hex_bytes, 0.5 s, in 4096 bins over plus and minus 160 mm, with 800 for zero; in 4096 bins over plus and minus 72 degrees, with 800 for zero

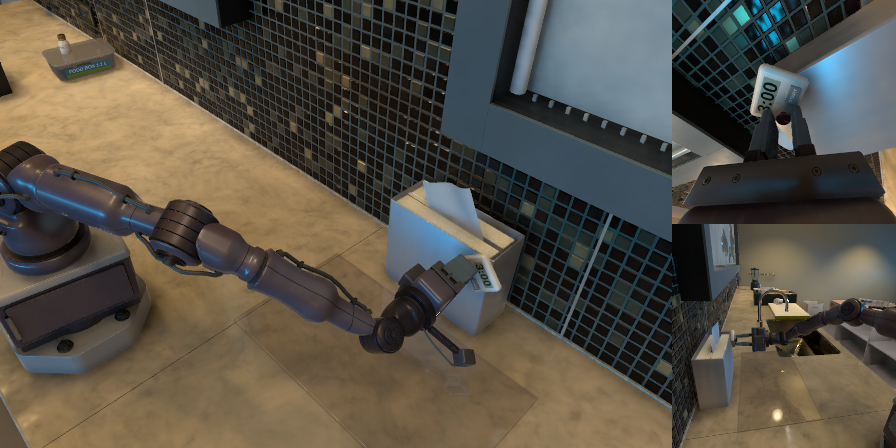R 195 611 615, 72 0 69, -24 94 25, 19. Camera 772, 0 64 77, 100 0 0

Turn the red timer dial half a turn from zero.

8127F979B7FC8027169A8
